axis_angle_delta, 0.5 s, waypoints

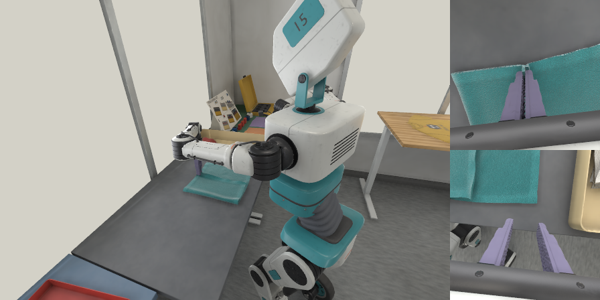R 361 -127 132, 24 19 -95, 46 -89 -6, 41. L 572 166 34, -3 5 -100, 44 -90 -5, 3. Base. Camera -271 631 676, 69 -54 -47, -64 -77 -6

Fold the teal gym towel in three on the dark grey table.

left position: 0.0 0.0 0.2; rotation: -0.34 0.93 0.15 0.1; gripper: 0.0
base: 0.0 0.0 0.0
